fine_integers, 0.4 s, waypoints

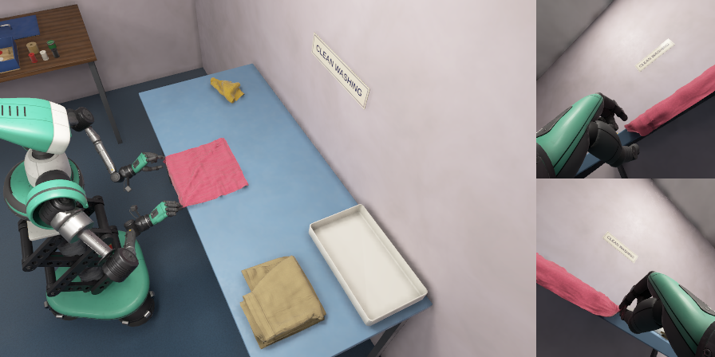R 477 -156 808, 91 0 -42, 42 0 91, 0, tips 13 43 122, 17 51 123, 6 45 63, -10 43 56, -22 42 51. L 475 157 792, 93 1 -37, -37 0 -93, 29, tips 15 -17 124, 15 -77 126, 6 -44 75, -10 -40 66, -21 -39 59. Base. Camera 356 -1274 2320, 28 57 -77, 91 -42 2
47669,-15597,80788,15236,15268,9720,0,1260,4334,12161,1741,5120,12346,638,4500,6285,-1038,4256,5584,-2196,4175,5088,47546,15724,79196,-14811,14745,-10040,2908,1513,-1651,12403,1519,-7715,12553,637,-4402,7453,-981,-4031,6610,-2095,-3903,5944,0,0,0

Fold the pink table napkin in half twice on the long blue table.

47669,-15601,80789,15239,15264,9724,0,1891,6915,10833,2223,2513,10798,637,4498,6270,-1062,4248,5609,-2153,4174,5081,49780,15426,79243,-14664,14682,-10151,2849,1520,-1789,12403,1520,-7574,12553,634,-4346,7424,-986,-4034,6635,-2094,-3912,6017,11,0,-1
